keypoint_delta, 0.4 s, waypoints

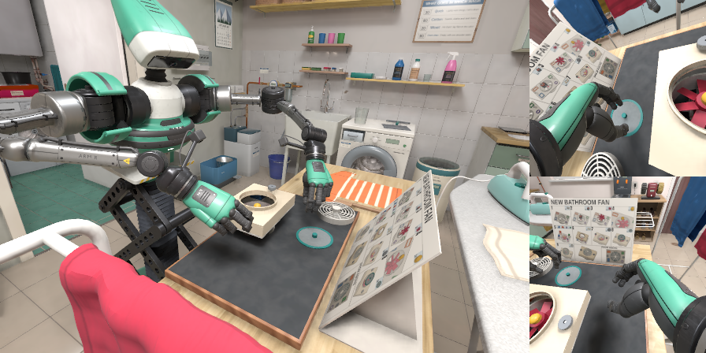R -46 323 522, 38 79 48, 79 -1 -61, 35, tips 14 21 125, 24 72 125, 6 72 125, -10 41 66, -22 39 59. L 152 375 710, -7 100 -2, -15 1 99, 37, tips 15 -21 124, 24 -73 125, 7 -73 125, -10 -40 66, -21 -39 60. Base. Camera 498, 2 38 93, 100 -5 0

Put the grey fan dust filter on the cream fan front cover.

R498503491502493509507494501t500500500i500500500r500500499l501500499 L527562475475499491520500497t500500500i500501500m500500501r500500499l500500500 B500500500
